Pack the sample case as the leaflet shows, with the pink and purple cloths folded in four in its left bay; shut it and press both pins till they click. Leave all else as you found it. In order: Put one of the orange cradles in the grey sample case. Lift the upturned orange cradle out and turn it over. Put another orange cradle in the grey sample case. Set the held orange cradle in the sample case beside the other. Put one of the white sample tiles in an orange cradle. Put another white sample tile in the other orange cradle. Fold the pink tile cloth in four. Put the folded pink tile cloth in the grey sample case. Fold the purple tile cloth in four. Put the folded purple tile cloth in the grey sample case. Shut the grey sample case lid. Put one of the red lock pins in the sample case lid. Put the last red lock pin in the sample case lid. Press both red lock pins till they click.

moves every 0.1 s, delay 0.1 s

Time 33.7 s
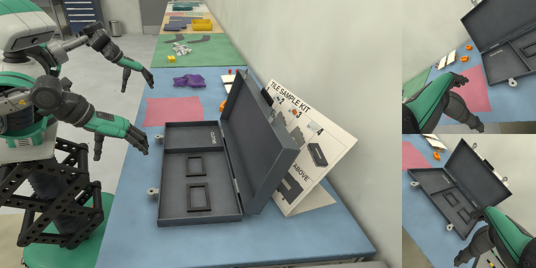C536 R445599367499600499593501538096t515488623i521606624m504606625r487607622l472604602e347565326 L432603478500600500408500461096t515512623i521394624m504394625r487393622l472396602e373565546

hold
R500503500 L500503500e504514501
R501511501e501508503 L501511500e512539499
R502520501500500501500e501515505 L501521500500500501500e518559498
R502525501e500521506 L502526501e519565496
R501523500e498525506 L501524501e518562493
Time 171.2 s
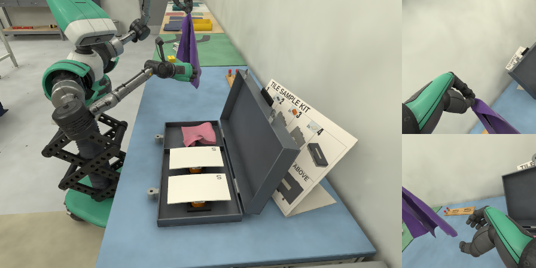C536 R479596504494550586600500507044t515517625i521576626m504576625r487578622l472579609e405593397 L482541560554582480423557529000t515460624i522448626m507452625r488453622l472451609e406577627

hold
hold
R496502513500504501500
R492504527500508501500
R488505540500511500500
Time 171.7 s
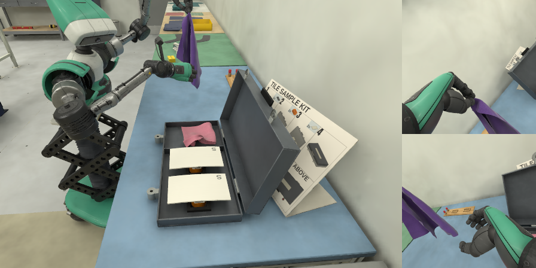C536 R478597508497550586600501503044t515517625i521576626m504576625r487577622l472579609e405593398 L482541560554582480423557529000t515460624i522448626m507452625r488453622l472451609e406577627

R486506546500512500500
R486506548500513500500
R488505545500514500500e540494536
R490503537501511499500e533494535
R492502526501508499500e523496527
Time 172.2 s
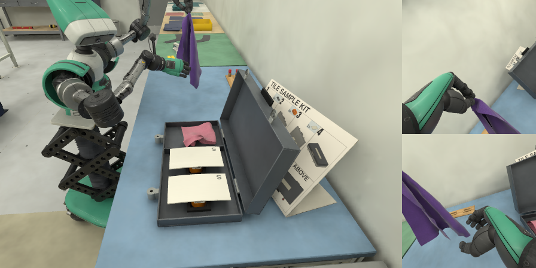C536 R473600529515551585599500483044t515517625i521576626m504576625r487577622l472579609e422591411 L482541560554582480423557529000t515460624i522448626m507452625r488453622l472451609e406577627

R495501513
R498500504
hold
hold
hold
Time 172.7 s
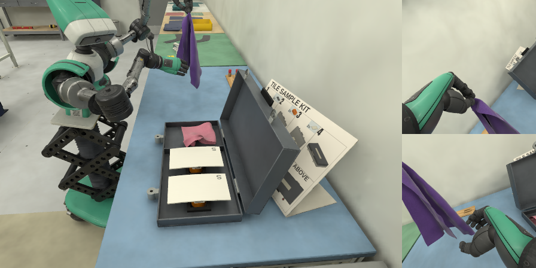C536 R472600536521550584597500476044t515517625i521576626m504576625r487577622l472579609e428590418 L482541560554582480423557529000t515460624i522448626m507452625r488453622l472451609e406577627

hold
hold
hold
hold
R502504510
R505509519
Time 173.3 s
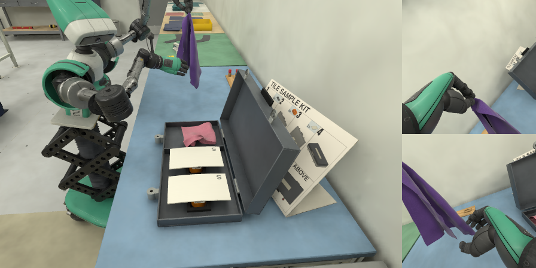C536 R472600536521550584597500476044t515517625i521576626m504576625r487577622l472579609e428590418 L482541560554582480423557529000t515460624i522448626m507452625r488453622l472451609e406577627

R506512524
R506511524
R505510521e512503521
R504509517e509501517
R503508514
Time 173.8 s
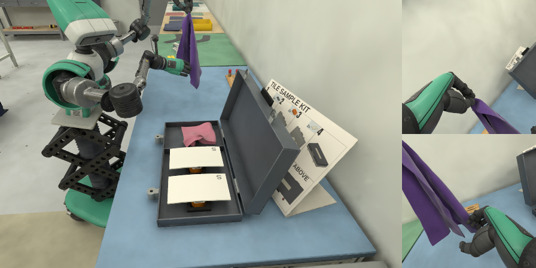C536 R474605546521550584597500476044t515517625i521576626m504576625r487577622l472579609e435592429 L482541560554582480423557529000t515460624i522448626m507452625r488453622l472451609e406577627

R503507512
R502504507
hold
hold
Rt500503500i500496500m500497500r500496500l500498500
